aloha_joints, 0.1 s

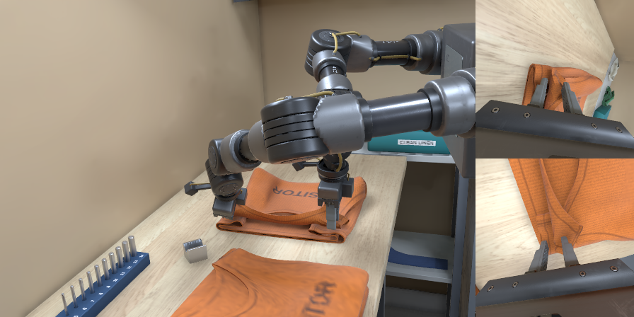R joints 98 -22 -110 89 -77 10 28, 390 83 946, 2 -16 -99, -14 -98 16, 26. L joints 89 23 -114 77 -23 17 -28, 650 51 953, 17 -67 -72, -10 -74 67, 29. Torso joints 788. Base. Camera 318 1142 1470, 25 -91 -32, -97 -24 -8
[1.548, 0.408, -1.989, 1.350, -0.396, 0.297, -0.495, 0.26, 1.715, -0.387, -1.914, 1.550, -1.341, 0.177, 0.480, 0.24, 0.788, 0.000, 0.000, 0.000]

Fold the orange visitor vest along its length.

[1.585, 0.427, -2.000, 1.369, -0.425, 0.304, -0.495, 0.26, 1.746, -0.361, -1.907, 1.593, -1.251, 0.150, 0.511, 0.24, 0.788, 0.000, 0.000, 0.000]
